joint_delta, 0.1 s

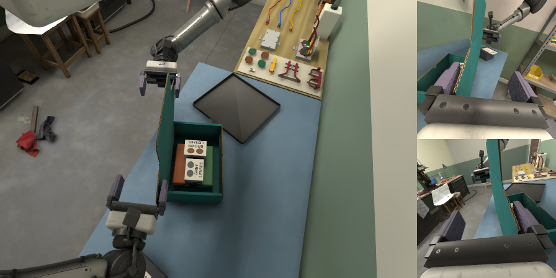R joints 9 44 -69 87 -45 73 -129, 156 -147 212, -52 85 0, 85 52 -3, 94. L joints -3 40 -113 92 -124 -71 -53, -17 100 212, 61 -79 0, -79 -61 3, 94. Torso joints 682. Base. Camera 358 -226 723, -26 46 -85, 80 59 8

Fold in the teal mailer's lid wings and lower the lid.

R507473497475493499503500 L514498507491507508518500 B500500500
